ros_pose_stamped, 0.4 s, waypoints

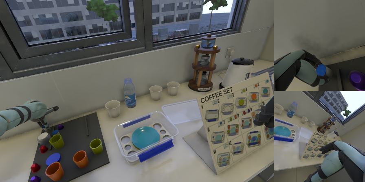R 363 -78 1138, 0 0 -100, 100 0 0, 81, tips 13 -10 103, 18 89 104, 3 90 105. L 486 763 788, 0 0 -100, -20 -98 0, 25, tips 13 -19 105, 17 -58 105, 4 -55 105. Base. Camera 207 38 1297, 78 36 -51, 37 -92 -9
right_pose: {position: {x: 0.3632, y: -0.0775, z: 1.1378}, orientation: {x: 0.707, y: 0.707, z: -0.002, w: 0.001}}
right_gripper: {position: 0.0806}
right_thumb: {thumb_x: 0.0126, thumb_y: -0.0104, thumb_z: 0.1033}
right_index: {index_x: 0.0178, index_y: 0.0890, index_z: 0.1043}
right_middle: {middle_x: 0.0034, middle_y: 0.0896, middle_z: 0.1053}
left_pose: {position: {x: 0.4857, y: 0.7627, z: 0.7881}, orientation: {x: 0.995, y: -0.102, z: 0.000, w: 0.002}}
left_gripper: {position: 0.0246}
left_thumb: {thumb_x: 0.0129, thumb_y: -0.0192, thumb_z: 0.1049}
left_index: {index_x: 0.0173, index_y: -0.0578, index_z: 0.1054}
left_middle: {middle_x: 0.0036, middle_y: -0.0551, middle_z: 0.1053}
base: {forward: 0.0000, left: 0.0000, turn_left: 0.000}

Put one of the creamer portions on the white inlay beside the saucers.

right_pose: {position: {x: 0.3631, y: -0.0776, z: 1.1378}, orientation: {x: 0.707, y: 0.707, z: -0.002, w: 0.001}}
left_pose: {position: {x: 0.4891, y: 0.7520, z: 0.8144}, orientation: {x: 0.994, y: -0.106, z: 0.001, w: 0.000}}
left_gripper: {position: 0.0089}
left_thumb: {thumb_x: 0.0129, thumb_y: -0.0270, thumb_z: 0.1032}
left_index: {index_x: 0.0173, index_y: -0.0534, index_z: 0.1047}
left_middle: {middle_x: 0.0036, middle_y: -0.0540, middle_z: 0.1050}
base: {forward: -0.0001, left: 0.0001, turn_left: 0.000}
